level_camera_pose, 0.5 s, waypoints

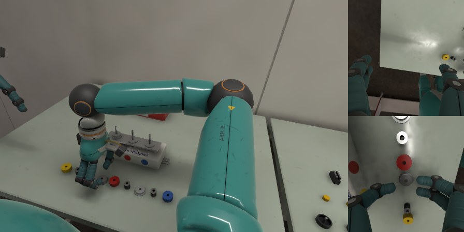R -171 460 386, 0 100 0, -27 0 -96, 35, tips 0 -27 129, 12 26 131, -12 25 131. L -456 302 477, 0 100 0, 99 0 -15, 126, tips 0 75 145, 12 -74 147, -12 -74 147. Base. Camera 482, 4 55 84, 100 -6 0
R457615346500600500473500404035t500500500i500500500m500500500 L386575369500600500599500485126t500500500i500500500m500500500 B500500500

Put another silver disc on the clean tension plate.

R457620346500600500473500404026t500507498i500495498m500495498
